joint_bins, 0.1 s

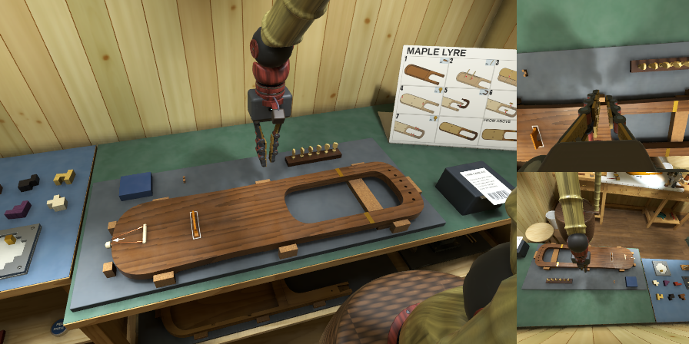R joints -16 14 29 95 1 42 13, 554 157 114, -1 1 -100, 4 -100 -1, 13. Torso joints 254. Camera -37 298 622, 72 -14 -68, -19 -98 0

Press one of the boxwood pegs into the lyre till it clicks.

136 132 126 123 128 131 121 25 128
